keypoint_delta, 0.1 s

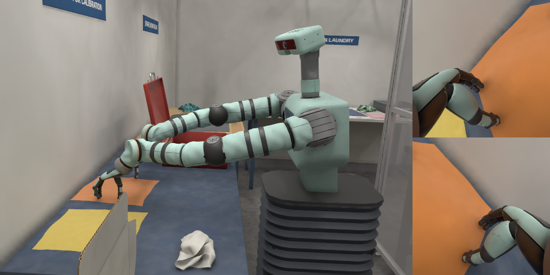R -304 509 1447, -2 100 0, -100 -2 8, 57, tips 13 4 105, 18 75 105, 3 75 105. L -322 509 1226, -2 100 0, 100 2 -9, 57, tips 12 -5 105, 18 -75 105, 3 -75 105. Base. Camera 528, 1 23 97, 100 -4 0

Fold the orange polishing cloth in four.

R499502500504501499495501500t500500500i500500500m500500500 L500502500505501500496500501t500500500i500500500m500500500 B500500500
